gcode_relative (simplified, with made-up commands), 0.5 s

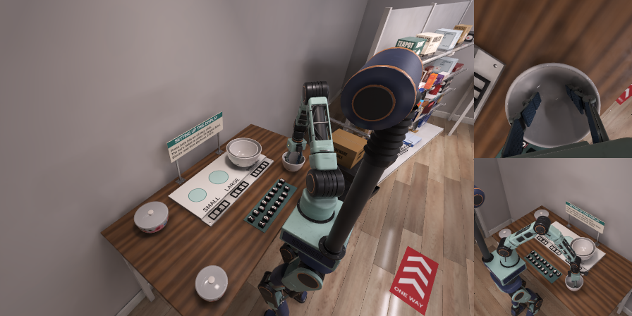R 299 -416 38, 0 0 -100, -64 -77 1, 70. Base. Camera -58 672 944, 46 -63 -62, -81 -59 1

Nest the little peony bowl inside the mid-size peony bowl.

G91 G1 X0.1 Y-0.5 Z-6.6 A0.4 B0.0 C0.0 S93.9
